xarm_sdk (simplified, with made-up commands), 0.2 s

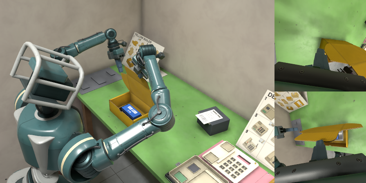R 501 7 1102, 24 47 -85, 7 -88 -47, 0. L 569 264 990, -1 -42 -91, -4 -90 43, 0. Base. Camera -250 -874 1816, 52 63 -57, 77 -64 0
right.set_servo_cartesian([500.6, 7.3, 1102.2, -151.2, -13.9, -2.9])
right.set_gripper_position(0)
left.set_servo_cartesian([569.2, 264.4, 989.9, 154.8, -0.2, -2.4])
left.set_gripper_position(0)
base.move(0.0, 0.0, 0.0)

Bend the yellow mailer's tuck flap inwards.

right.set_servo_cartesian([486.4, 8.9, 1076.3, -151.9, -13.2, -2.6])
right.set_gripper_position(4)
left.set_servo_cartesian([570.2, 264.5, 989.2, 154.8, -0.1, -2.4])
left.set_gripper_position(1)
base.move(0.2, 0.1, 0.0)
